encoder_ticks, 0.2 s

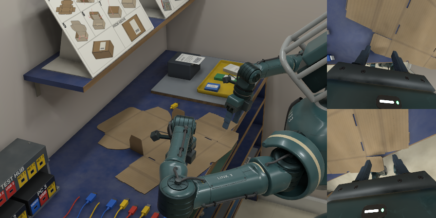R joints 84 42 -78 120 80 -87 77, 422 -104 875, 22 17 -96, 1 -99 -17, 60. L joints 104 67 -99 127 89 -76 68, 403 229 877, 23 -15 -96, 11 -98 17, 60. Torso joints 272. Base. Camera -375 1181 1851, 56 -64 -52, -77 -64 -4
3008,2531,1159,3413,2962,1064,2925,60,3229,2813,919,3494,3061,1188,2819,60,272,0,0,2048

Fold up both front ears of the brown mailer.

3007,2532,1160,3413,2962,1065,2928,60,3228,2813,919,3492,3061,1189,2814,60,272,0,0,2048
